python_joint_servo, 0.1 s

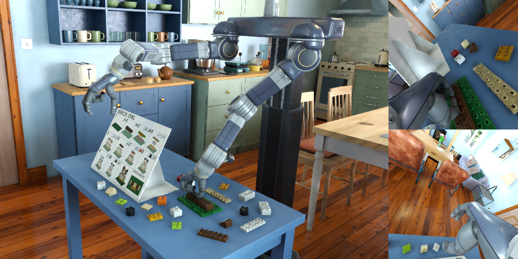R joints 17 86 -81 51 50 -74 59, 709 -167 342, 0 0 -100, 92 -38 0, 60, tips 15 10 124, 24 84 125, 6 84 125, -10 40 67, -21 39 60. L joints -44 45 91 57 -17 -85 -124, 452 55 22, 1 -1 -100, 5 100 -1, 0, tips 18 -37 105, 19 -55 106, 7 -44 75, -10 -40 66, -22 -39 59. Torso joints 666. Base. Camera 1239 974 641, -62 -73 -28, -77 64 3
right.servo_j([0.295, 1.499, -1.411, 0.885, 0.868, -1.291, 1.029])
right.gripper.move(0.060)
right.move_thumb(0.015, 0.010, 0.124)
right.move_index(0.024, 0.084, 0.125)
right.move_middle(0.006, 0.084, 0.125)
right.move_ring(-0.010, 0.040, 0.067)
right.move_little(-0.021, 0.039, 0.060)
left.servo_j([-0.762, 0.784, 1.589, 0.994, -0.289, -1.492, -2.163])
left.gripper.move(0.000)
left.move_thumb(0.018, -0.037, 0.105)
left.move_index(0.019, -0.055, 0.106)
left.move_middle(0.007, -0.044, 0.075)
left.move_ring(-0.010, -0.040, 0.066)
left.move_little(-0.022, -0.039, 0.059)
torso.move(0.666)
base.move(0.000, 0.000, 0.000)

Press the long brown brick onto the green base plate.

right.servo_j([0.287, 1.502, -1.409, 0.866, 0.872, -1.288, 1.018])
right.move_index(0.024, 0.085, 0.125)
left.servo_j([-0.725, 0.766, 1.586, 0.922, -0.295, -1.443, -2.174])
left.move_thumb(0.016, -0.038, 0.109)
left.move_index(0.018, -0.058, 0.112)
left.move_middle(0.007, -0.044, 0.074)
left.move_little(-0.021, -0.039, 0.059)
torso.move(0.664)
